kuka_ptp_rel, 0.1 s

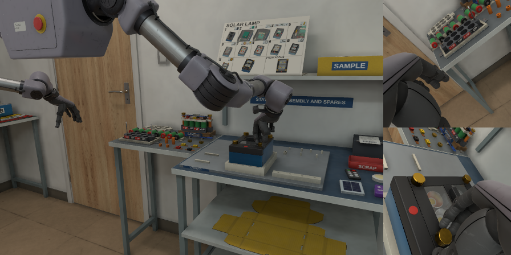R joints 3 46 85 72 -64 -49, 458 -491 128, 0 -1 -100, 77 63 -1, 27, tips 15 26 124, 22 68 125, 5 67 125, -11 40 66, -27 37 59. L joints -53 51 136 0 -46 51, 275 360 178, 0 0 -100, -100 0 0, 96, tips 15 12 123, 26 -105 124, 5 -106 125, -16 -106 122, -40 -102 103. Torso joints 569. Base. Camera -596 -771 451, 85 47 -23, 48 -88 -3

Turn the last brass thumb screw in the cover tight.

R: PTP_REL {A1 5.84, A2 -2.05, A3 -6.56, A4 -0.82, A5 -8.83, A6 -12.13}
L: PTP_REL {A1 0.13, A2 -0.33, A3 0.05, A4 0.16, A5 -0.13, A6 -0.44}
